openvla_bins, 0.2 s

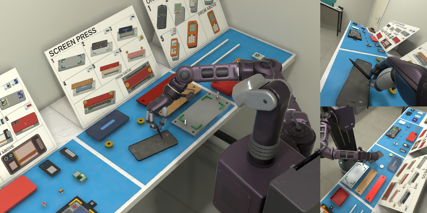R -9 70 1511, -2 92 40, -96 9 -26, 2, tips 13 32 104, 21 47 105, 4 46 104, -8 34 49, -17 32 45. Base. Camera 1105, 0 -75 -66

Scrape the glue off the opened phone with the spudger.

147 137 118 93 132 115 0 128 128 128 128 128 128 128 128 128 128 128 128 128 128 128 128 128 128
